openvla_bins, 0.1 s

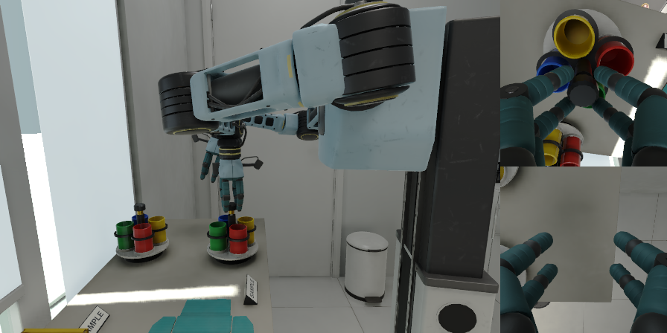R -142 29 1031, -27 95 18, 0 -19 98, 57, tips 19 -37 131, 19 37 131, -19 36 131, -19 -36 131. L -52 108 826, 2 98 18, 20 18 -96, 18, tips 19 17 130, 19 -17 130, -19 -16 130, -19 17 130. Base. Camera 411, -2 -98 -19

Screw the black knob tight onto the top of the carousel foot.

128 128 128 128 128 128 130 128 128 128 128 128 128 128 128 128 128 128 128 128 128 128 127 86 120 63 128 127 128 128 130 128 128 130 129 128 127 128 128 128 128
